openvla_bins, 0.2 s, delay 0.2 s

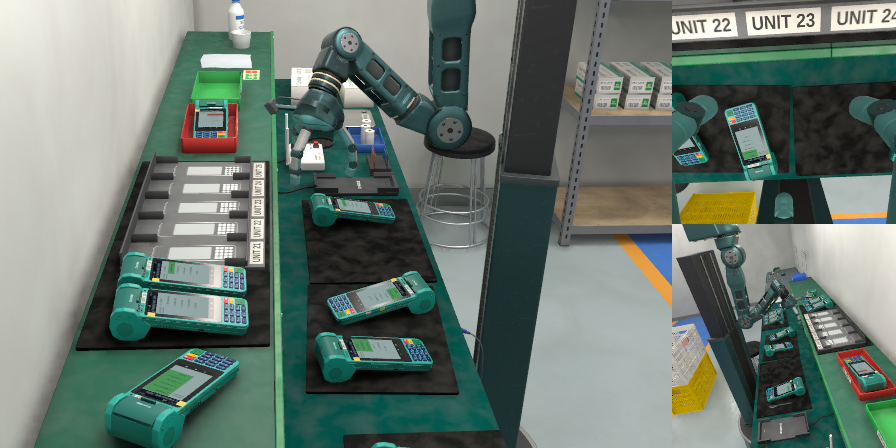R -44 -110 1629, -9 89 44, 48 -35 81, 124, tips 0 -70 152, 60 35 152, -61 35 153. Base. Camera 906, 3 -90 -44

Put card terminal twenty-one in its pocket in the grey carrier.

142 163 109 130 106 116 214 128 128 128 128 128 128 128 128 128 128 128 128
